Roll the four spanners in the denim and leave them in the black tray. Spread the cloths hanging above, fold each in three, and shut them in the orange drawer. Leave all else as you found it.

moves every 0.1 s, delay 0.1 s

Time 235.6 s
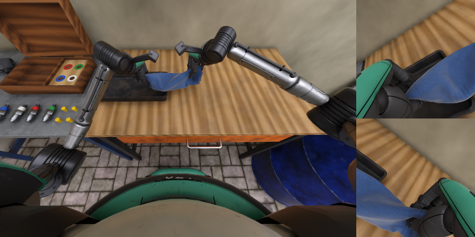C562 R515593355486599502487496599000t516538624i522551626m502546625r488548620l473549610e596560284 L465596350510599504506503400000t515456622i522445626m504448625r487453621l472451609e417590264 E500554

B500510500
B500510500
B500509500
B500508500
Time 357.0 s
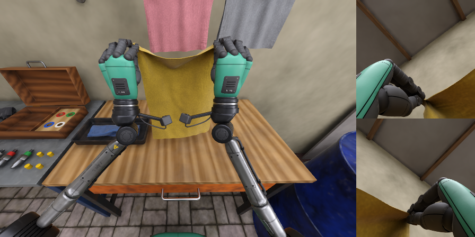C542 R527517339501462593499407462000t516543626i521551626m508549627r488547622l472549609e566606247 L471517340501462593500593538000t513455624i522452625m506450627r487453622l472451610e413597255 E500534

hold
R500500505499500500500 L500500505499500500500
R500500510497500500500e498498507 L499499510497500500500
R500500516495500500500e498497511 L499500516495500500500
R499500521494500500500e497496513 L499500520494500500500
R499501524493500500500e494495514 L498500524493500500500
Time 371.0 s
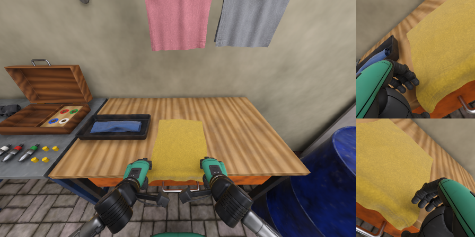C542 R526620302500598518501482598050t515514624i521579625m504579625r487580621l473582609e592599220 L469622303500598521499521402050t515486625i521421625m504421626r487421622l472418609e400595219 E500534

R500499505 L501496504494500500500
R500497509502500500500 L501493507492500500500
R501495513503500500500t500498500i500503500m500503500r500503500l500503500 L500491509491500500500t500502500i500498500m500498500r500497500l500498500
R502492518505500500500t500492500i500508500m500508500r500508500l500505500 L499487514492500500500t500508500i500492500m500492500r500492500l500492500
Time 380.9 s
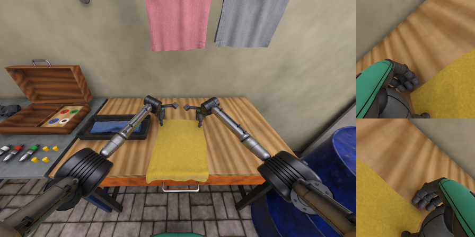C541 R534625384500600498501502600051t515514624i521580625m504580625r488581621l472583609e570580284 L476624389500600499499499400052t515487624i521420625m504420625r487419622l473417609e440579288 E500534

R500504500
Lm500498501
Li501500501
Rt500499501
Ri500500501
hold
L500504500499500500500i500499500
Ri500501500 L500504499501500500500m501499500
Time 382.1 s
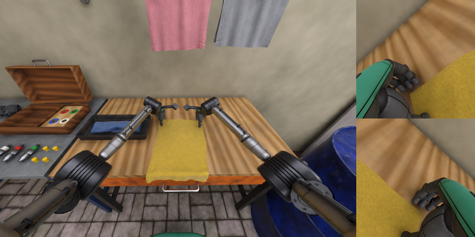C541 R533625384500600498501502600052t515513625i521580626m504581625r488581621l472583609e570580284 L476624389500600501499501400052t514486624i521419626m505419625r487419622l473417609e439580287 E500534

hold
hold
R500504499t500502500i500499500r500495500l500495500 Lt501498501i500501500r500505500l500505500
R500504498t500508500i500496500m500498500r500494500l500494500 L500504498t501492500i500504500m500502500r500506500l500506500
R500504497t501516498i500491499m500496499r500495500 L500504497t500496500i500505500m500505500r500504500l500504500
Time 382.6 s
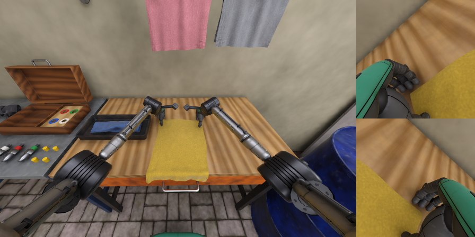C541 R533625384500600499501501600052t515513624i521580626m504581625r488580621l472581609e570580284 L476624389500600501499501400052t515486624i521420626m504420625r487420622l473418609e439580287 E500534

R501504496t502526495i500484498m500492499r500497500l500498500 L499504497t501494499i500504499m500503499r500504500l500503500
R501503496t502525494i500484497m500491499r500496500l500497500 L499504498t502485498i500508499m500505499r500504500l500504500
R501503497t502521493i500484497m500490499r500494500l500494500 L499503497t501497500i500503500m500503500r500502500l500502500
R500503497t501510497m500492499r500492500l500492500 L499503497t500498501i500503501m500504501r500502500l500503500
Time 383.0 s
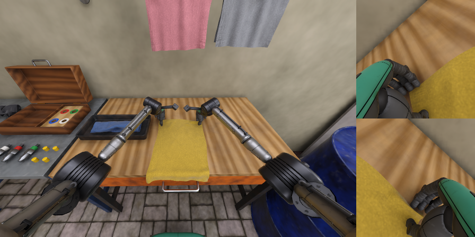C541 R534626383500600499501501600017t517538620i521567624m504573624r488574621l472576609e571581283 L476624388500600501499501400039t515479624i521426625m504424625r488426622l473424609e439581286 E500534

R500502497499500500500t498479507i500509503m500500502r500499500l500499500 L499503497t500501500i500501500m500500501r500503500l500503500
R500502496t498482507i500508503m500504502r500499500l500499500 L499504496t501488497i500508498m500503499r500505500l500505500
R500503496t498484505m500501502r500501500l500501500 L499504496t502476493i499515496m500507498r500505500l500504500
R500505497t499497501i500503501m500501501r500496500l500496500 L500503497t503472490i499516496m501509498l500503500
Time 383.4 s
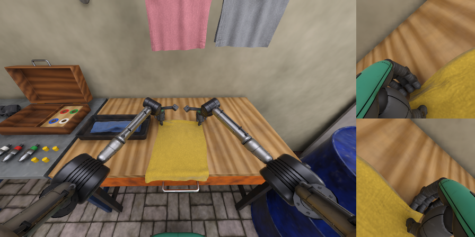C541 R534625382500600498501502600019t516532623i521565624m504569625r488569622l472571609e571581283 L476624386500600501499501400029t515473623i521431625m504427625r488430622l473428609e438582285 E500534

R500505497t500503500i500499500m500498500r500494500l500494500 L500503498t502479492i500512497m501508498r500503500l500503500
R500505496t501511497i500495499m500497499 L500503497t501487495i500510498m500507499r500505500l500505500
R500505496t502518494i500491497m500494498 L500503497t501489496m500505499r500505500l500505500
R501504496t503524490i500485496m500492498 L500504497t501487494i499513496m500505499r500505500l500505500
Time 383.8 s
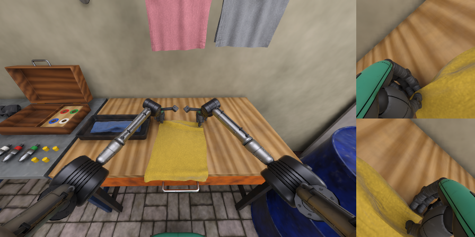C541 R533625381500600498501502600018t515534623i521566625m504568625r488563622l472566609e572582282 L476625385500600502499502400000t517453618i521440623m504437623r488435622l473433609e437583284 E500534

R501503496t502521490i499487496m500493498r500499500l501499500 L499504497t501488495m500504500r500504500l500504500
Rt502515493i499489497m500495499r500498500l501498500 L499504496t501491496i500512496r500503500l500504500
Rt502511495r500497500l500497500 Lt501493498i500511497r500503500
Rt502508497i500489497r500497500l500497500 Lt500497499i500509498m500501500l500502500
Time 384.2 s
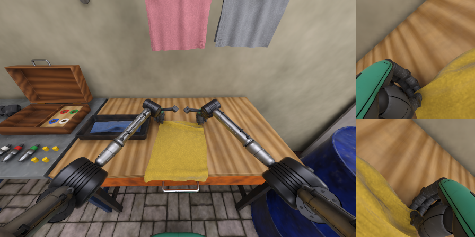C541 R533626379500600498501502600000t516549618i521561624m504560623r488562622l473564609e573582281 L476624384500600502499502400000t517453619i521440624m504440623r488441622l473439609e436584284 E500534

Rt501505498i500490497m500499500r500497500l500497500 Lt500499500i499508498r500502500l500502500
Rt501502500i500492498 Lt499502502i500506499m500500501
Rt501509496i499488496m500498499 Lt500495499i499510497m500502500
R500503499t502516492i499484494m500496499r500499500l500499500 L499504499t502483492i499516494m500505498r500501500l500501500
Rt503517491m500495499 Lt503479489i499518493m500507497r500502500l500502500
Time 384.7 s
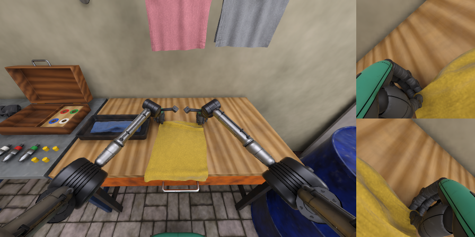C541 R533625379500600498501502600000t516549619i521561625m504559623r488558622l473560609e573582281 L476624384500600502499502400000t516455621i521441625m504441624r488444622l473442609e436584284 E500534

Ri499483494l500499500 L499503500
R500502499t502517491r500499500l500499500
Ri498482494m501495498r500498500l500498500 Lt503479489m501505498r500502500l500501500
Rt502518490i498482493 Li498519493l500501500
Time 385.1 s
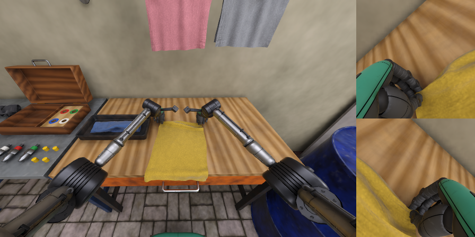C541 R534625379500600498501502600000t516550619i522560625m504558624r488557622l472559609e573582281 L476624384500600502499502400000t516454621i521441625m504445623r488446622l473444609e436584284 E500534

R500503500i499481493 Ll500501500
Rt503519490m500495498r500499500l500499500 Lt503478488i499520492m500505498l500501500
Lr500501500l500501500
Rm500494498
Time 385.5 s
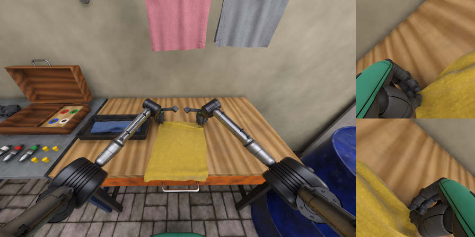C541 R534625379500600498502502600000t517550620i522560625m504557624r488555622l472557609e573582281 L476624384500600502499502400000t516454621i521441626m504445623r488447622l473445609e436584284 E500534

Rr500499500l500499500
Rt502519489 Lm501505498
Ri497481492
Rt502520489
R500502500 L500502499
R501498499 L500499499
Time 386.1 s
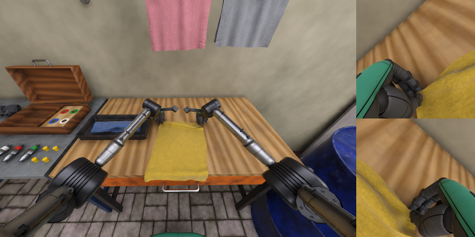C541 R533625379500600498501502600000t516550620i521560625m504556624r488554622l472556609e573582281 L476624384500600502499502400000t517454621i522442626m505445623r488448622l473446609e436584284 E500534

R501495499 L499495499
R500491499 L499491499
R500489498i500480492m501494497r500499500 L499489498
R500489498 L500489498
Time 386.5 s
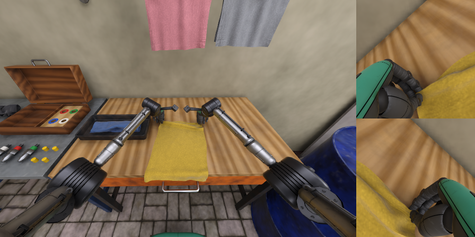C542 R533623378500600498501502600000t516550620i520560626m504556624r488554622l472556609e573582281 L476622383500600501499501400000t517454621i522442626m505445623r488448622l473446609e436584283 E500534

R500491498 L500491498
R500495499l500499500
hold
hold
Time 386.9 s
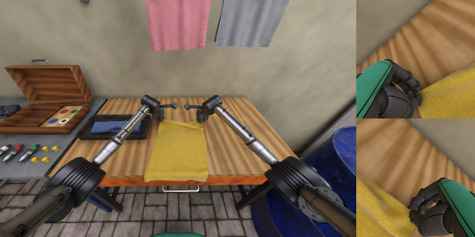C542 R533620378501600498501502600000t517550620i523560626m504556624r488553622l472556609e574582281 L476619383500600501499501400000t517454621i522442626m505445623r488448622l473446609e435583283 E500534

hold
hold
R500496499501500500500 L500496497501500500500
R500492497503500500500 L500492494503500500500
R500488494505500500500 L500488491504500500500
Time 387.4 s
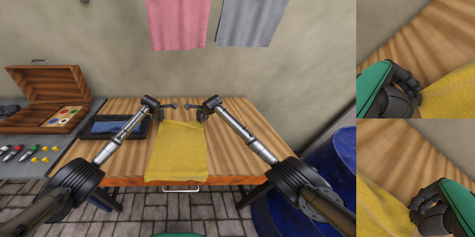C542 R533619378501600499501501600000t517550620i523560626m504556624r488553622l472555609e574582281 L476618382500600502499502400000t517454621i522442626m505445623r488448622l473446609e435584283 E500534

R499486492507500500500 L499486489505500500500
R499484490508500501500 L499484486506500500500
R499484488509500501500 L499483484507500500500
R499485486509500500500 L500483482508500499500
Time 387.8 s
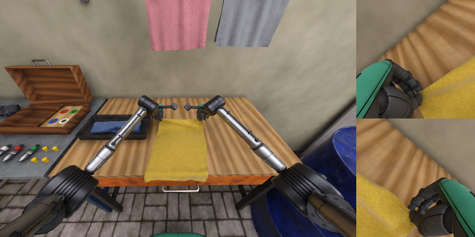C542 R533613375500600509501491600000t517550620i523560626m504556624r488553622l472555609e578584277 L476612377500599510499510401000t517454621i522442626m505445623r488448622l473446609e430587279 E500534

R499485485509500500500 L499484481509501500500
R499485483510500500500 L499485480510500500500
R498485480511499500500 L499486480510500500500
R498489477511499500500 L499489479510500500500
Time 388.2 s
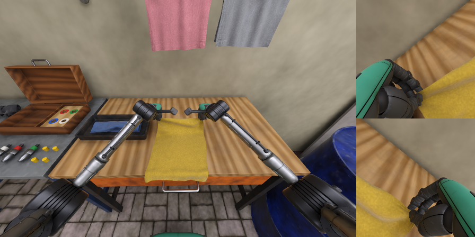C542 R533606368501597524501476597000t517550620i523560626m504556624r488553622l472555609e584587271 L475605370501597524499524403000t517453621i522441626m505445623r488448622l473446609e424591272 E500534

R499492477511500500500 L499492478511500500500
R499498477510500500500 L499498477510500500500
R498504478508500500500e513506479 L498503478508500500500e485507477
R498509478507500500500 L499508478508500500500
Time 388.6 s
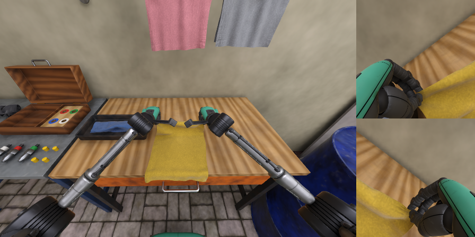C542 R532604360501592538501462592000t517550620i523560626m504556624r488553622l472555609e590590262 L475603361501592538499538408000t517453621i522441626m505445623r488448622l473446609e419596263 E500534

R499512478508500500500 L499512478508500500500
R499515478508500500500 L499514478508500500500
R499516478507500500500 L499514479507500500500
R499515480506500500500 L500515480506501500500
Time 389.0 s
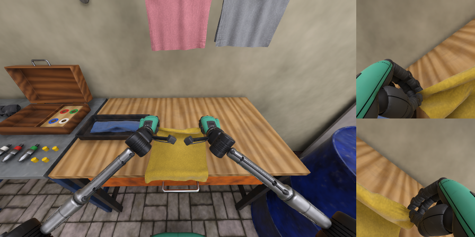C542 R532608351501587549501451587000t517550620i523560626m504556624r488553622l472555609e594593252 L474607353501587549499549413000t517453621i522441626m505445624r488448622l473446609e413599252 E500534

R499515481504500500500 L500515481504501500500
R499516483503500500500 L499516482503500500500
R499517483503500500500 L499516483503500500500
R499516485503500500500 L499516485503500500500e495500484
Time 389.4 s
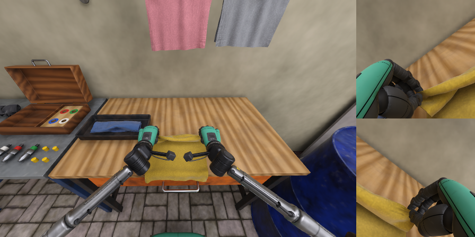C542 R531615343501584554501446584000t517550620i523559626m504556624r488553622l472555609e596595243 L474614345501584554499554416000t517453621i522441626m505445624r488448622l473446609e410600242 E500534

R499515487502500500500 L499515487502500500500
R499513490502500500500e503500492 L499513490502500500500
R499510493e503499494 L500510493
R500506496e501500496 L500505496
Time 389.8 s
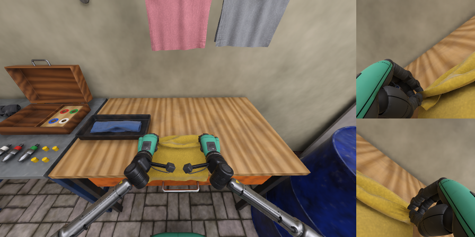C542 R531620339501582557501443582000t517550620i523559626m504556624r488553622l472555609e596596237 L473619340501582557499557418000t517453621i522441626m505445624r488448622l473446609e409600235 E500534

hold
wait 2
R500499500
hold
L500500498
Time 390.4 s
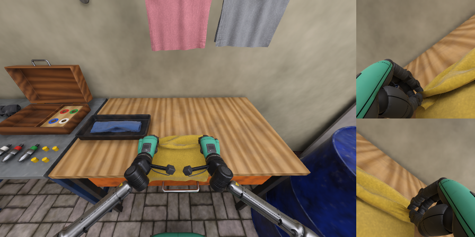C542 R530621338501582557501443582000t517550620i523559626m504556624r488553622l472555609e596596236 L473620340501582557499557418000t517453621i522441626m505445624r488448622l473446609e409601234 E500534

R500500499 L500500494
R500500498 L500500491
R500500497 L500499490
R500500497 L500500490
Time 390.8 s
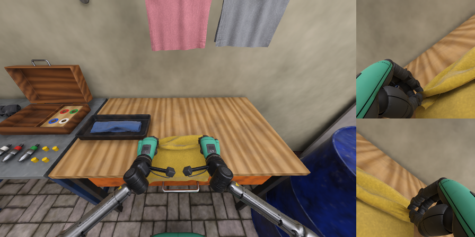C542 R530621337501582557501443582000t517550620i523559626m504556624r488553622l472555609e596596236 L473620337501582557499557418000t517453621i522441626m505445624r488448622l473446609e408600233 E500534

R500500497 L500500490
R500500497 L499500490
R500500497 L500500490
L500499493
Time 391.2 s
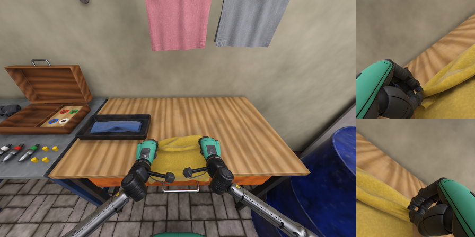C542 R530621336501582557501443582000t517550620i523559626m504556624r488553622l472555609e597596235 L473620333501582557499557418000t517453621i522441626m505445624r488448622l473446609e407600229 E500534

L500500496
hold
hold
hold
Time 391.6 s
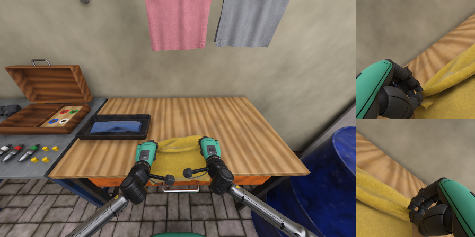C542 R530621336501582557501443582000t517550620i523559626m504556624r488553622l472555609e597596235 L473620331501582557499557418000t517453621i522441626m505445624r488448622l473446609e406600228 E500534

R501495502 L500495503499499500500
R501490503498500500500 L500490505498499500500
R500485506497500500500 L501485508497500500500
R500482508496499500500 L500483510496500501500
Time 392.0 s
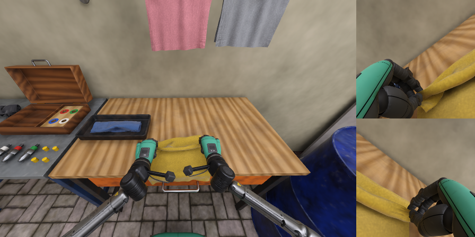C542 R531619337501583555501445583000t517550620i523559626m504556624r488553622l472555609e597596236 L473618333501583555499555417000t517453621i522441626m505445624r488448622l473446609e407600230 E500534

R500480510496500500500 L500481513496500500500
R500479511495500500500 L500480516495499500500
R500480513495500500500 L500481517495499500500e505499526
R501482514495500500500 L500482518495500500500
